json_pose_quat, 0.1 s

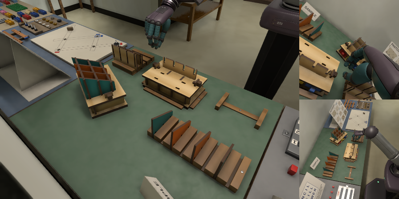R 485 -364 931, 27 0 -96, 96 0 27, 13, tips 15 33 125, 24 60 125, 6 61 125, -10 41 66, -21 39 59. Base. Camera 1015 41 1277, -55 -47 -69, -63 78 -2
{"arm": {"position": [0.485, -0.364, 0.931], "rotation": [0.096, 0.701, 0.700, 0.099], "gripper": 0.013, "thumb": [0.015, 0.033, 0.125], "index": [0.024, 0.060, 0.125], "middle": [0.006, 0.061, 0.125], "ring": [-0.010, 0.041, 0.066], "little": [-0.021, 0.039, 0.059]}, "base": [0.000, 0.000, 0.000]}

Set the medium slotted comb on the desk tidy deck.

{"arm": {"position": [0.486, -0.442, 0.928], "rotation": [0.118, 0.699, 0.696, 0.115], "gripper": 0.012, "index": [0.024, 0.061, 0.125], "little": [-0.022, 0.039, 0.059]}}
